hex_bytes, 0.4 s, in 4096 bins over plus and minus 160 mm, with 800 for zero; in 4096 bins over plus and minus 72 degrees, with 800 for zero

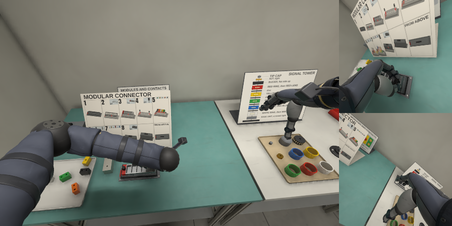R 326 317 310, 0 100 0, -10 0 99, 96, tips 15 -12 123, 21 106 124, 4 106 125, -13 107 122, -28 104 102. L -72 597 307, 0 100 0, 74 0 -67, 10, tips 15 -34 124, 24 -59 125, 7 -58 125, -10 -40 66, -21 -39 60. Base. Head -6 43. Camera 654, 0 68 73, 100 0 0

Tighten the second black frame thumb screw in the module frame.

8008008008008008000008008008008008008008008008008008008008008008008017F48007F87F8CB7FFF82169A7547D98AD7B57F08B17AC8018017BF8107FB7C4800800800800800
